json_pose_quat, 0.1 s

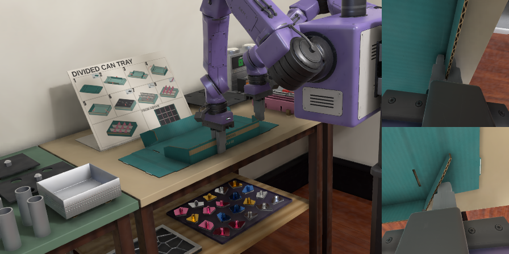R 416 -71 846, -1 0 -100, -7 -100 0, 0. L 394 172 815, 0 0 -100, -100 7 0, 6. Base. Camera -491 1124 1335, 69 -65 -32, -71 -70 -9
{"right": {"position": [0.416, -0.071, 0.846], "rotation": [0.002, 0.999, -0.035, -0.003], "gripper": 0.000}, "left": {"position": [0.394, 0.172, 0.815], "rotation": [0.001, -0.683, 0.730, -0.001], "gripper": 0.006}, "base": [0.000, 0.000, 0.000]}

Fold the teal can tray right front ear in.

{"right": {"position": [0.443, -0.031, 0.846], "rotation": [0.001, 0.999, -0.035, -0.001]}, "left": {"position": [0.395, 0.172, 0.808], "rotation": [-0.002, -0.683, 0.731, -0.001], "gripper": 0.004}}
